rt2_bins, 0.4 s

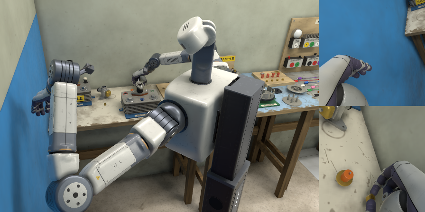R 662 -413 26, 0 0 -100, 98 19 0, 2, tips 18 34 106, 18 57 108, 6 45 63, -10 43 56, -22 41 51. L 366 389 339, 0 0 -100, -100 4 0, 96, tips 15 12 123, 21 -106 124, 4 -106 125, -13 -107 122, -28 -104 102. Base. Camera -361 863 879, 48 -71 -52, -82 -58 3

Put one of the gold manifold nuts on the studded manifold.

0 126 130 135 128 128 121 255 128 128 128 128 128 128 128 128 128 128 128 128 128 128 128 128 128 128 128 128 128 0 128 128 128 128 128 128 128 128 128 128 128 128 128 128 128 128 128 128
